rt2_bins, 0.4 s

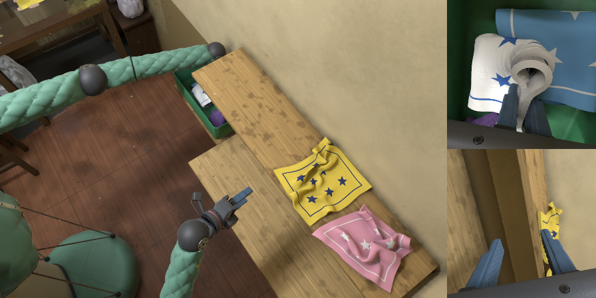R 802 -331 1123, 94 14 -31, 31 4 95, 50. L 1033 258 845, -18 0 -98, 98 0 -18, 10. Base. Camera 595 -554 2079, 23 37 -90, 84 -55 -2

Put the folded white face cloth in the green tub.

0 128 128 128 128 128 128 139 130 129 129 128 124 128 185 128 128 128
